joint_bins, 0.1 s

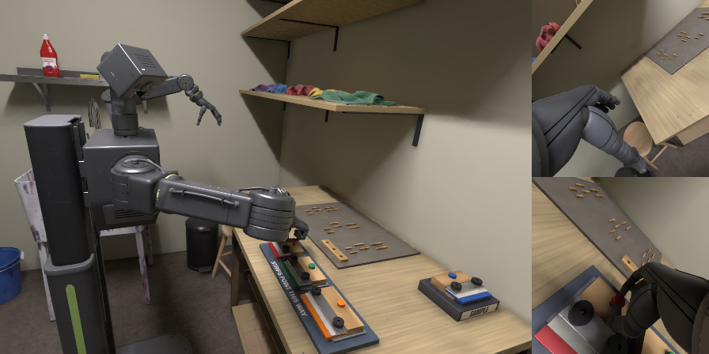R joints 88 43 -106 109 45 -63 80, 546 -133 51, 0 0 -100, 100 4 0, 8, tips 15 24 91, 15 52 92, 5 38 53, -9 36 47, -18 35 43. L joints 39 119 -16 109 115 -70 10, 378 449 372, 0 0 -100, -100 0 0, 81, tips 13 10 103, 18 -89 104, 3 -90 105, -11 -90 102, -24 -88 86. Torso joints 667. Base. Camera 95 -868 559, 39 87 -31, 92 -39 6

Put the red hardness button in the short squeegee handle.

128 128 128 128 128 128 128 0 128 128 128 128 128 128 128 128 128 128 128 128 128 128 128 128 128 128 128 128 128 128 255 128 128 128 128 128 128 128 128 128 128 128 128 128 128 128 128 128 128 128
